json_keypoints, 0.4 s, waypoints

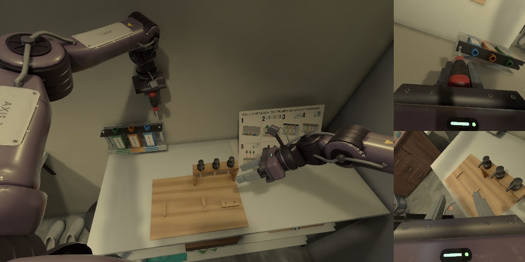R 449 -36 307, -16 73 -67, 91 -15 -39, 56. L 645 350 355, 7 3 -100, -59 81 -2, 29. Base. Head 16 47. Camera 136 23 810, 65 19 -73, 28 -96 0
{"right": {"points": [467.9, -123.3, 387.2, 414.4, -30.1, 321.7, 483.3, -41.8, 292.5]}, "left": {"points": [637.1, 346.5, 474.8, 631.1, 369.7, 354.7, 659.8, 330.2, 355.5]}, "base": [0.0, 0.0, 0.000], "head": [0.280, 0.820]}

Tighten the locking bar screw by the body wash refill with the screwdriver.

{"right": {"points": [466.3, -123.6, 387.9, 412.9, -30.4, 322.3, 481.8, -42.2, 293.2]}, "left": {"points": [635.6, 345.9, 480.1, 638.2, 357.6, 360.2, 649.9, 341.4, 360.6]}, "base": [-0.1, 0.0, 0.000]}
